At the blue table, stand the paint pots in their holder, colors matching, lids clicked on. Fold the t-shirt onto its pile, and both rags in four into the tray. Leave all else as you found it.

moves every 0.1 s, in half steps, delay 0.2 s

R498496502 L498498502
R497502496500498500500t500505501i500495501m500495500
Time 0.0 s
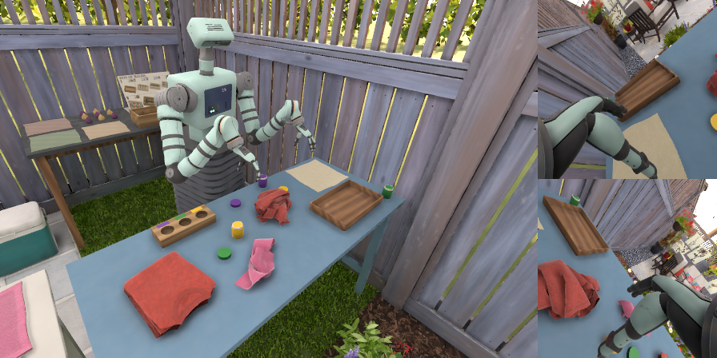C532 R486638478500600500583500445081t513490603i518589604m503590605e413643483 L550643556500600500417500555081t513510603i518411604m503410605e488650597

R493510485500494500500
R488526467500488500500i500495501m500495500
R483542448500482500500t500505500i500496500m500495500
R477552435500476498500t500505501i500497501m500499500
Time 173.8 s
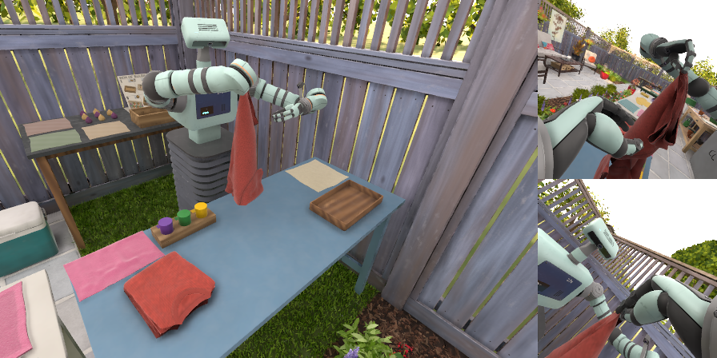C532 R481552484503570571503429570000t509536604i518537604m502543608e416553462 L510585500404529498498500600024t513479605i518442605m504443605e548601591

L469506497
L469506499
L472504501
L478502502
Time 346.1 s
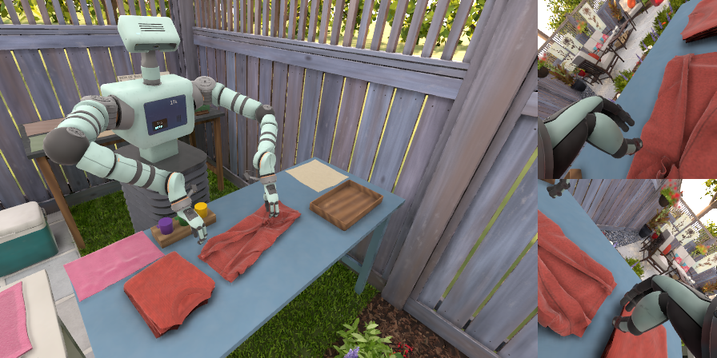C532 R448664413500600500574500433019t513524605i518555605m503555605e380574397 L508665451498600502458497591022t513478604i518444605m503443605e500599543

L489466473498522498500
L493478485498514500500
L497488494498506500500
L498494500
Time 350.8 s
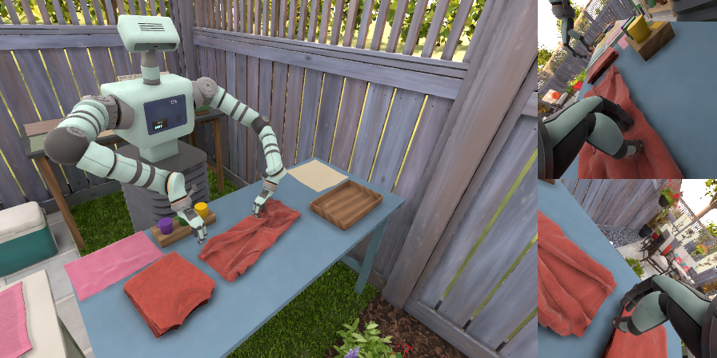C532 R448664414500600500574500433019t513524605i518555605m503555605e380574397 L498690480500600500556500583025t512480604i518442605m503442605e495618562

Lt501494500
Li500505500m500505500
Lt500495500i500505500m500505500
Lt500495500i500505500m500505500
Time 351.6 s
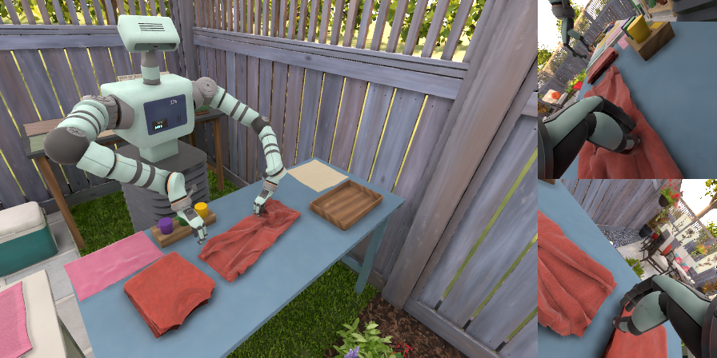C532 R448664414500600500574500433019t513524605i518555605m503555605e380574397 L498690480500600500556500583007t513472605i518452606m503452605e495618562

Lt500492499i500507498m500506499
Lt500492499i500507498m500506500
Lt500497499m500506500
Lt501491498i499504499m501503499
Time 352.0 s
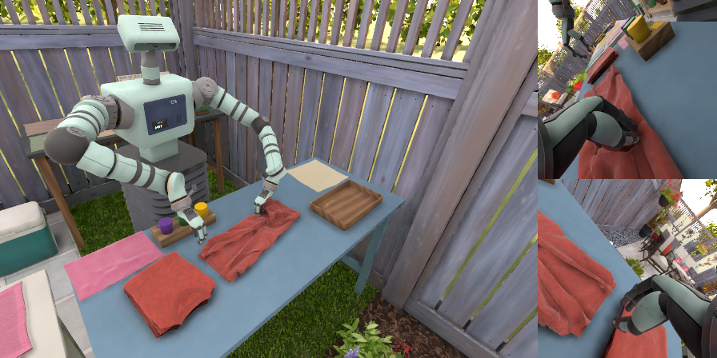C532 R448664414500600500574500433019t513524605i518555605m503555605e380574397 L498690480500600500556500583000t512469606i519457606m503457606e495618562

Lt502481494i498510496m501506496
Lt502473490i497514493m501508495
Lt503472489i497516493
hold
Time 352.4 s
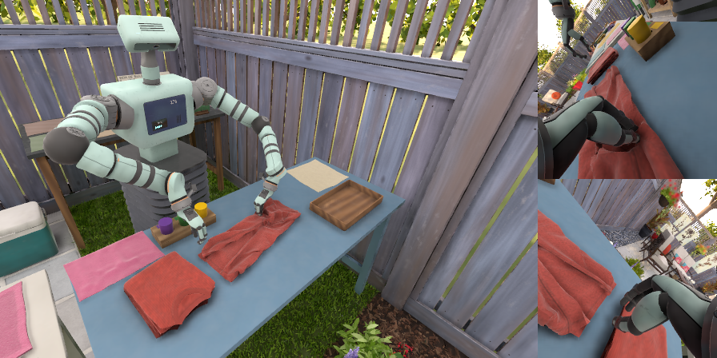C532 R448664413500600500574500433019t513524605i518555605m503555605e380574397 L498690480500600500556500583000t512468606i519458606m503458606e495618562

hold
Lt503472489m503508496
hold
L498498502
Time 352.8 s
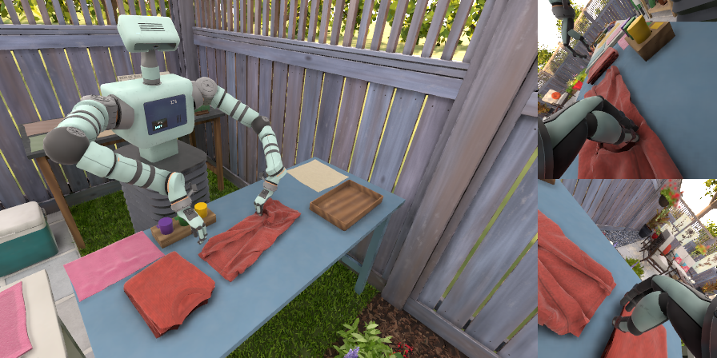C532 R448664414500600500574500433019t513524605i518555605m503555605e380574397 L498690480500600500556500583000t512467606i519458605m502459605e495618562

L496496503
L492492503m497509495e506492501
L489486506
L487484508498502500500
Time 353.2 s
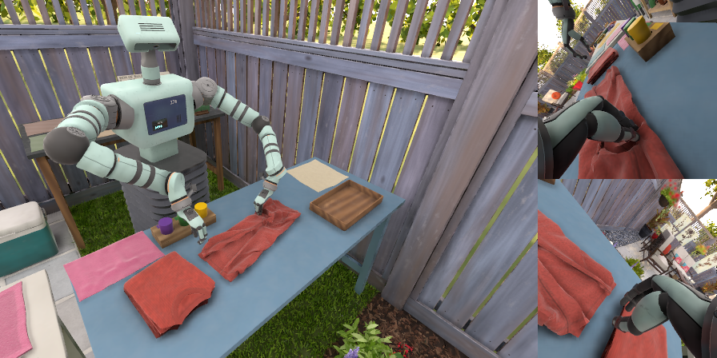C532 R448664414500600500574500433019t513524605i518555605m503555605e380574397 L498689480500600500556500583000t513467606i519458605m507459606e495618563

L486488511t503472489i497516493m502509496
L484492513
L484496513
L487496508
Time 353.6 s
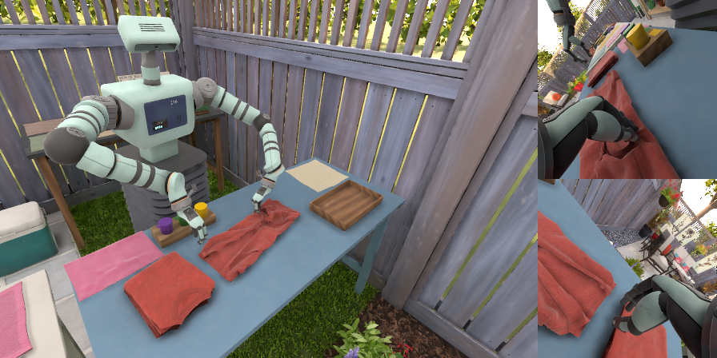C532 R448664413500600500574500433019t513524605i518555605m503555605e380574397 L495687482500600500556501583000t511467606i518459605m502460606e497616565

L491498506
Li498516492
Lt504472489
Lm502509495
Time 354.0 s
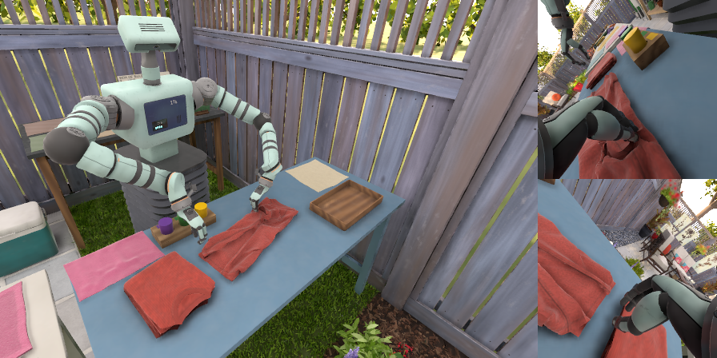C532 R448664414500600500574500433019t513524605i518555605m503555605e380574397 L493687484500600500556501583000t511466606i518459605m502460606e497616568

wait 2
L498500502
L496506503
L496510503502500498500
L496508503
L496504501
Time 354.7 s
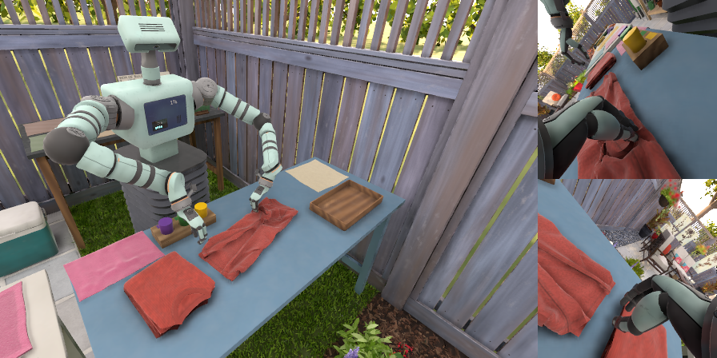C532 R448664414500600500574500433019t513524605i518555605m503555605e380574397 L493688484500600500556501583000t511466606i518458605m502460606e496616568

hold
L498500502
hold
hold
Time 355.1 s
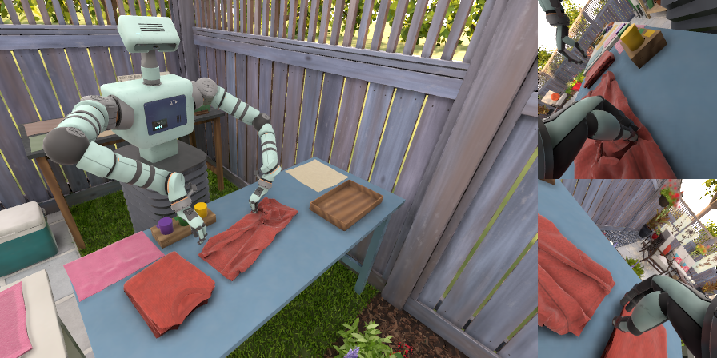C532 R448664414500600500574500433019t513524605i518555605m503555605e380574397 L493690484501600500556499583000t511466606i518458605m502460606e496617567

hold
Lt503479492i498511495m501504497
Lt502497498i500497499m500492499
Lt502512500i501486500m501483501
Lt504514499i502485501m501482501
Lt503517498i502484499m502486499
Lt501514497i500493499m502491498
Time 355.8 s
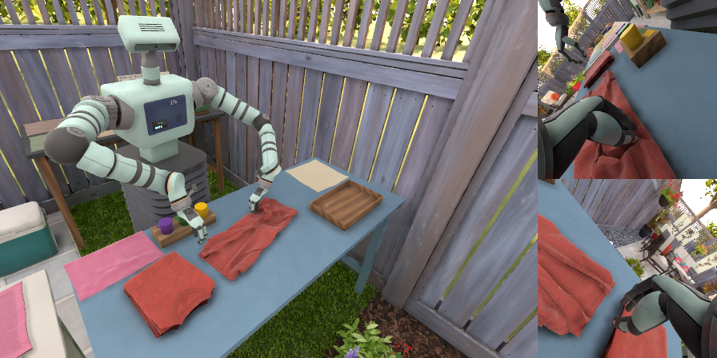C532 R448664414500600500574500433019t513524605i518555605m503555605e380574397 L493690484501600500556499583006t512469605i517451605m502450606e496617567

Lt501510498i500498500m501494499
Lt500507499m500498500
Lt500498500
Lt500487500i500504499m500503500
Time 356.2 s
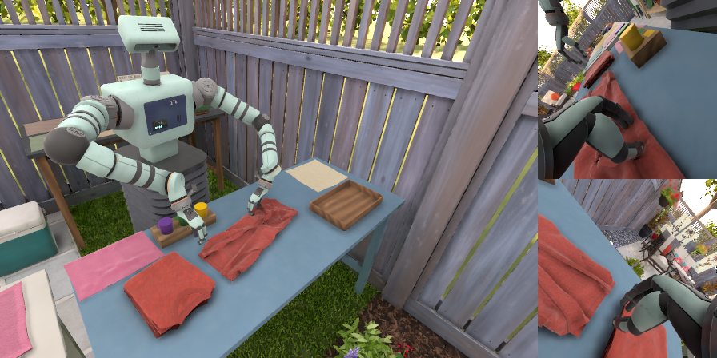C532 R448664413500600500574500433019t513524605i518555605m503555605e380574397 L493690484500600500556499583032t513484603i518441605m504438605e496617567

Lt501480497i500509497m500506499
Lt501480496i500510497
Lt501487497m500505499
Lt500497500i500501500
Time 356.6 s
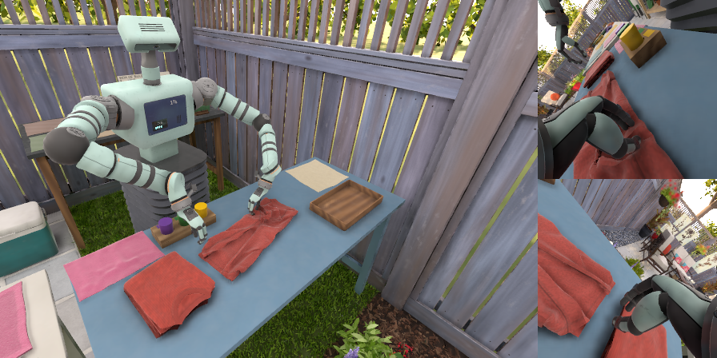C532 R448664414500600500574500433019t513524605i518555605m503555605e380574397 L493690484500600500556499583014t514471602i518447604m504442604e496617567

Lt499504502i500498501m500501500
L498496500t499506503i500497501m500500501
Lt499506503i500497501
Lt499505502
L498498500
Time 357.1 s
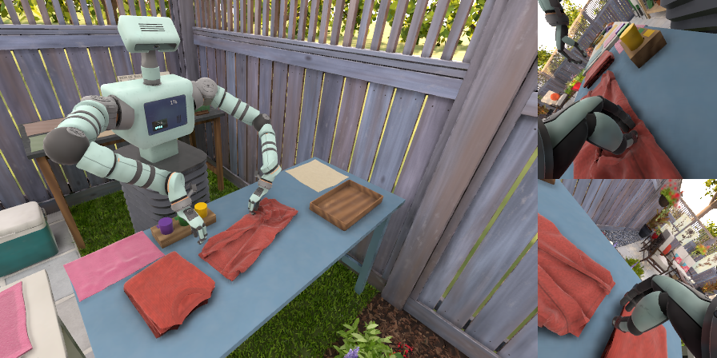C532 R448664414500600500574500433019t513524605i518555605m503555605e380574397 L493690484500600500556499583008t514467602i518449604m504445604e496617567

Lt500502501i500499501
Lt500502501
L498494502t500502501
L498486502
L498474500m500501501
L498458498498498500500
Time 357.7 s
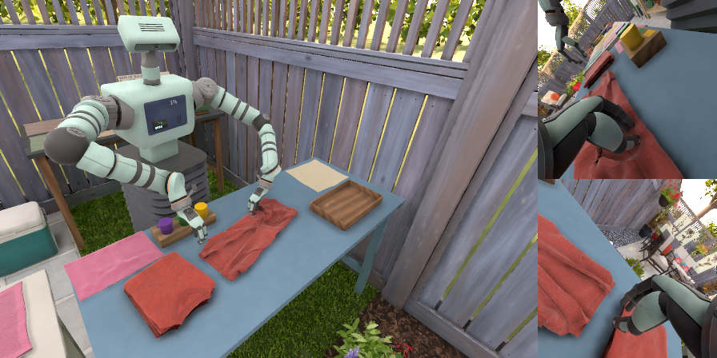C532 R448664414500600500574500433019t513524605i518555605m503555605e380574397 L493690484500600500556499583014t513473604i518446605m504445605e496617567

L499446492t500506500i500496500m500497500
L503446479500496502500t500507500i500495500m500496500
L502452465500492502500
L503458455500490500500
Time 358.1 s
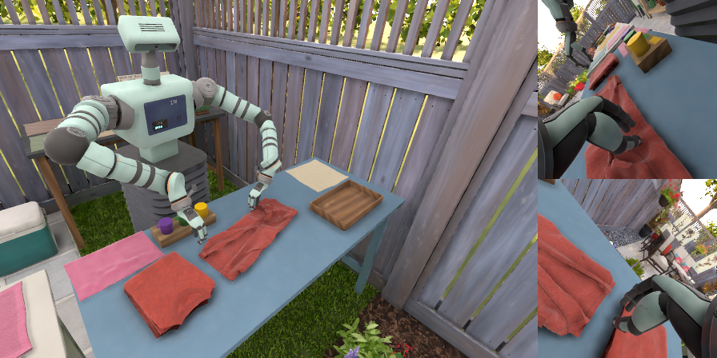C532 R448664414500600500574500433019t513524605i518555605m503555605e380574397 L493682483501600499556500583016t513474605i518446605m504445605e498612569

L502464449500490500500
L504466449500490500500
L504464451500490500500
L502464451500490498500
